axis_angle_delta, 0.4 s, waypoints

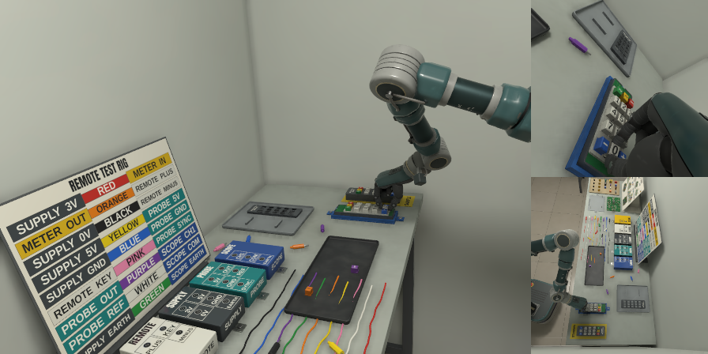R -29 -594 43, -16 -21 -96, 26 -95 16, 3, tips 15 34 124, 16 58 125, 7 45 63, -10 43 56, -22 42 51. Base. Camera 1067 -65 561, -70 -64 -32, -65 76 -10

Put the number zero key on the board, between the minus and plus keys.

position: -0.1 0.0 -0.3; rotation: 0.32 -0.94 0.09 6.0; gripper: 0.0; thumb: 0.1 1.3 -0.4; index: 0.2 -1.2 -0.5; middle: 0.0 0.0 0.1; ring: 0.0 -0.1 0.0; little: 0.1 -0.1 0.1
base: 0.0 -0.1 0.0
